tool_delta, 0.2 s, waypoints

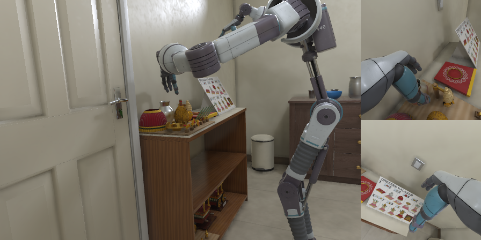R 383 -216 2115, 0 100 0, -88 0 48, 119, tips 21 -14 152, 30 130 154, 6 130 155. L -52 86 1654, 22 94 25, 41 14 -90, 86, tips 22 -4 153, 30 -111 154, 6 -111 154. Base. Camera 1119, -1 16 99, 100 6 0

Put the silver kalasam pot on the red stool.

R500500500500500500500t500500500i500500500m500500500 L504487502498496503499t500500500i500500500m500500500 B500500500
